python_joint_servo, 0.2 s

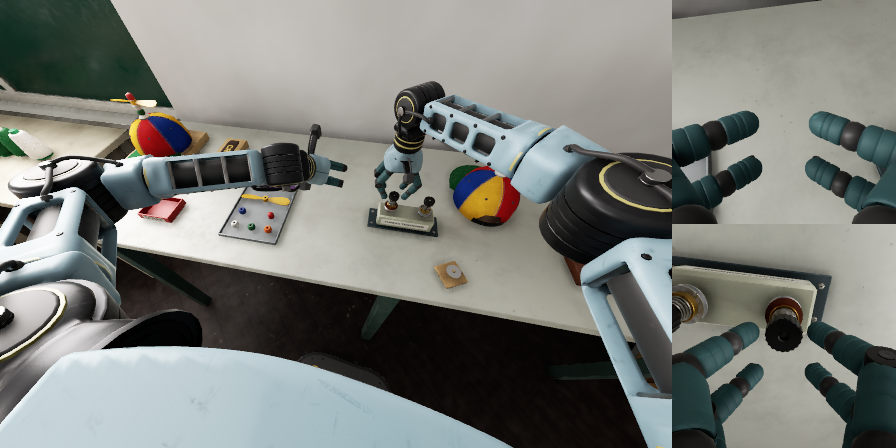R joints 96 0 -103 49 -77 84 125, 569 1 110, 0 0 -100, -24 97 0, 34, tips 19 -26 131, 19 25 131, -19 25 131, -19 -25 131. L joints 72 60 -82 122 -147 64 -22, 563 188 134, 76 -8 -65, -10 -100 0, 30, tips 19 23 109, 19 -23 109, -19 -23 109, -19 23 109. Torso joints 671. Base. Head 17 54. Camera 124 23 541, 55 17 -81, 30 -96 0
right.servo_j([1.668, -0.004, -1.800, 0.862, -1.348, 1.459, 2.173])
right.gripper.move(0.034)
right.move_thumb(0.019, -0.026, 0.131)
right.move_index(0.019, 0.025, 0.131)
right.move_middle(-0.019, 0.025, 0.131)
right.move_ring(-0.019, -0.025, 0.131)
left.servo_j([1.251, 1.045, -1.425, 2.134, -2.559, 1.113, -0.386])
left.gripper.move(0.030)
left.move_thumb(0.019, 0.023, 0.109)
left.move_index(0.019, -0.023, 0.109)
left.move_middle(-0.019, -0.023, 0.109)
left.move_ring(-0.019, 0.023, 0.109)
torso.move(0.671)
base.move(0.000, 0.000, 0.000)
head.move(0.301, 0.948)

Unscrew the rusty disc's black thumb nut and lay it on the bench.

right.servo_j([1.685, 0.037, -1.827, 0.913, -1.326, 1.443, 2.797])
right.gripper.move(0.025)
right.move_thumb(0.019, -0.025, 0.131)
right.move_index(0.019, 0.022, 0.130)
right.move_middle(-0.019, 0.023, 0.131)
right.move_ring(-0.019, -0.023, 0.131)
left.move_index(0.019, -0.024, 0.109)
left.move_middle(-0.019, -0.024, 0.109)
left.move_ring(-0.019, 0.024, 0.109)
head.move(0.299, 0.945)
